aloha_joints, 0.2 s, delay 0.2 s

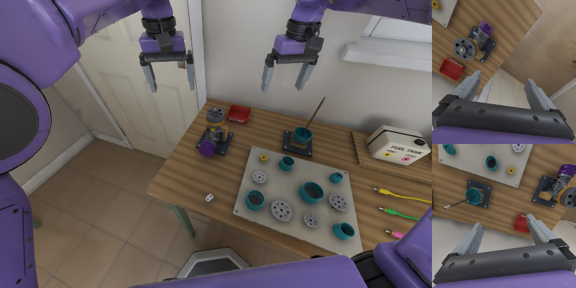R joints 161 11 12 78 18 -103 41, 524 -251 211, 0 0 -100, 0 100 0, 94. L joints 149 -12 16 55 39 -113 57, 551 61 219, 0 1 -100, 0 100 1, 94. Torso joints 563. Base. Head -7 50. Camera 127 -10 454, 64 -8 -77, -12 -99 0
[2.601, -0.216, 0.283, 0.953, 0.676, -1.974, 1.002, 1.00, 2.808, 0.189, 0.201, 1.357, 0.317, -1.796, 0.713, 1.00, 0.563, 0.000, 0.000, 0.000, -0.121, 0.873]

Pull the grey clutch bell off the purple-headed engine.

[2.514, -0.273, 0.590, 0.872, 0.496, -1.960, 1.264, 1.00, 2.807, 0.188, 0.202, 1.356, 0.318, -1.797, 0.714, 1.00, 0.563, 0.000, 0.000, 0.000, -0.120, 0.873]
